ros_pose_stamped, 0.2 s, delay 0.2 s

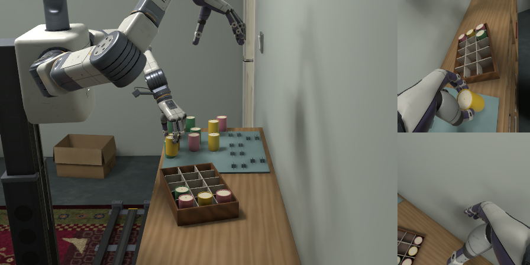R 519 -246 549, 0 0 -100, 100 0 0, 96, tips 15 -12 123, 21 106 124, 4 106 125, -13 107 122, -28 104 102. L 382 142 130, 0 0 -100, -59 81 0, 39, tips 15 -18 124, 24 -73 125, 6 -73 125, -10 -40 61, -21 -40 56. Base. Camera 393 -1598 786, 5 94 -34, 100 -6 -2
right_pose: {position: {x: 0.5185, y: -0.2462, z: 0.5495}, orientation: {x: 0.707, y: 0.707, z: 0.000, w: 0.000}}
right_gripper: {position: 0.0960}
right_thumb: {thumb_x: 0.0149, thumb_y: -0.0120, thumb_z: 0.1231}
right_index: {index_x: 0.0211, index_y: 0.1057, index_z: 0.1242}
right_middle: {middle_x: 0.0039, middle_y: 0.1063, middle_z: 0.1253}
right_ring: {ring_x: -0.0125, ring_y: 0.1067, ring_z: 0.1216}
right_little: {little_x: -0.0281, little_y: 0.1044, little_z: 0.1022}
left_pose: {position: {x: 0.3822, y: 0.1416, z: 0.1300}, orientation: {x: 0.309, y: -0.951, z: 0.000, w: 0.001}}
left_gripper: {position: 0.0393}
left_thumb: {thumb_x: 0.0151, thumb_y: -0.0183, thumb_z: 0.1245}
left_index: {index_x: 0.0238, index_y: -0.0725, index_z: 0.1254}
left_middle: {middle_x: 0.0065, middle_y: -0.0728, middle_z: 0.1253}
left_ring: {ring_x: -0.0099, ring_y: -0.0402, ring_z: 0.0615}
left_little: {little_x: -0.0209, little_y: -0.0396, little_z: 0.0560}
base: {forward: 0.0000, left: 0.0000, turn_left: 0.000}

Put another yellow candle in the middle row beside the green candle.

right_pose: {position: {x: 0.5192, y: -0.2468, z: 0.5492}, orientation: {x: 0.707, y: 0.707, z: 0.000, w: 0.000}}
left_pose: {position: {x: 0.4095, y: 0.0480, z: 0.1535}, orientation: {x: 0.359, y: -0.934, z: 0.000, w: 0.002}}
left_gripper: {position: 0.0243}
left_thumb: {thumb_x: 0.0159, thumb_y: -0.0317, thumb_z: 0.1226}
left_index: {index_x: 0.0228, index_y: -0.0652, index_z: 0.1237}
left_middle: {middle_x: 0.0064, middle_y: -0.0655, middle_z: 0.1233}
left_ring: {ring_x: -0.0098, ring_y: -0.0411, ring_z: 0.0573}
left_little: {little_x: -0.0208, little_y: -0.0397, little_z: 0.0527}
base: {forward: -0.0001, left: 0.0000, turn_left: 0.000}
